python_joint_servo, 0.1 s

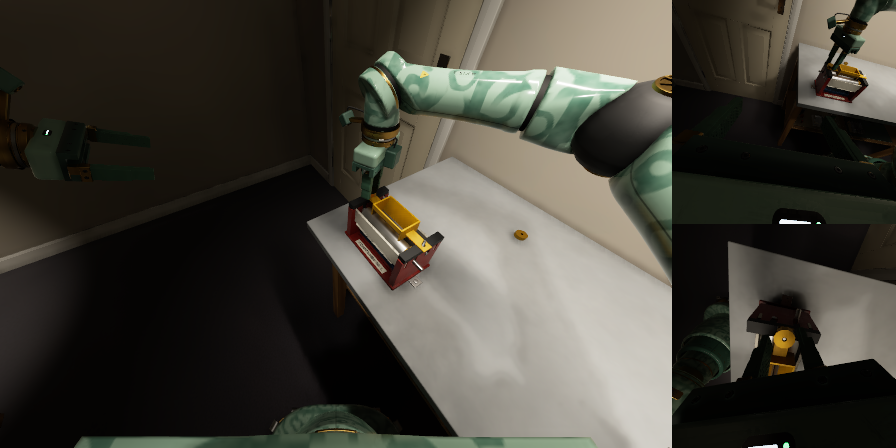R joints 109 17 -100 75 -112 103 -32, 574 -80 143, -1 0 -100, 84 -54 -1, 36. L joints 68 82 -52 96 -59 65 -79, 538 354 250, 47 -77 -44, -86 -52 0, 110. Torso joints 255. Base. Head 0 50. Camera 179 0 485, 64 0 -77, 0 -100 0
right.servo_j([1.910, 0.295, -1.741, 1.310, -1.961, 1.797, -0.564])
right.gripper.move(0.036)
left.servo_j([1.191, 1.435, -0.900, 1.684, -1.024, 1.126, -1.374])
left.gripper.move(0.110)
torso.move(0.255)
base.move(0.000, 0.000, 0.000)
head.move(0.001, 0.872)

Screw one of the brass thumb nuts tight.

right.servo_j([1.938, 0.288, -1.787, 1.312, -1.911, 1.759, -1.063])
head.move(0.001, 0.871)
